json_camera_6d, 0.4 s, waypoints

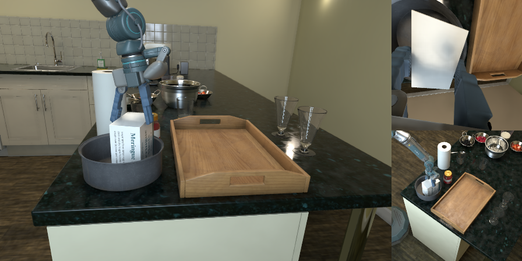R -137 -31 738, 16 94 30, 98 -11 -16, 82. Camera 383, 4 -94 -33
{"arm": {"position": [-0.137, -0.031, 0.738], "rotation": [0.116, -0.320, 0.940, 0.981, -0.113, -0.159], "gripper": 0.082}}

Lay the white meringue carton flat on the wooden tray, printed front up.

{"arm": {"position": [-0.124, -0.137, 0.704], "rotation": [0.086, -0.366, 0.927, 0.970, -0.180, -0.161], "gripper": 0.081}}
